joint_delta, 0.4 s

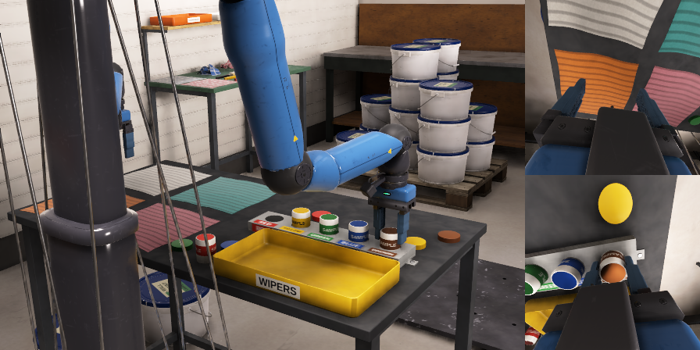R joints 12 8 88 0 -96 -13, 474 -302 903, 0 0 -100, 1 -100 0, 45. L joints 45 21 87 0 -108 -45, 420 550 997, 0 0 -100, 0 -100 0, 94. Torso joints 821. Base. Camera -801 -908 1485, 76 58 -30, 60 -80 -3

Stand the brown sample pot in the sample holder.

R500500499500500500519 B500500500
